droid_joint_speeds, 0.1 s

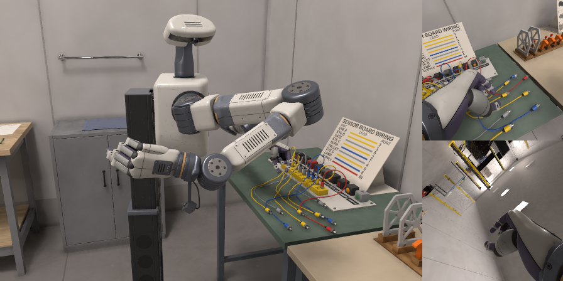R joints 104 26 103 125 -48 48 -135, -99 -525 453, -76 60 25, -60 -79 8, 12, tips 15 28 125, 15 66 125, 6 44 74, -10 40 66, -22 39 59. L joints 46 38 -71 133 18 -84 100, 438 28 180, 8 -42 -90, -99 -15 -2, 9, tips 15 -27 124, 16 -59 124, 6 -43 73, -10 -40 65, -21 -39 59. Torso joints 815. Base. Camera 58 -1311 710, 6 96 -29, 100 -7 0

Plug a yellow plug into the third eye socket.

[-0.01, 0.00, 0.01, 0.00, 0.01, 0.01, 0.01, 0.87, 0.000, 0.000, 0.000, 0.000, 0.000, 0.000, 0.000, 0.000, 0.000, 0.000, 0.000, 0.000, 0.000, 0.000, 0.000, -0.65, 0.31, -0.34, -0.07, -0.94, 0.75, 0.56, 0.93, -0.009, 0.076, 0.015, -0.017, -0.106, 0.021, 0.000, -0.002, 0.014, 0.000, 0.001, 0.009, -0.001, 0.000, 0.019, 0.004, 0.000, 0.000, 0.00]
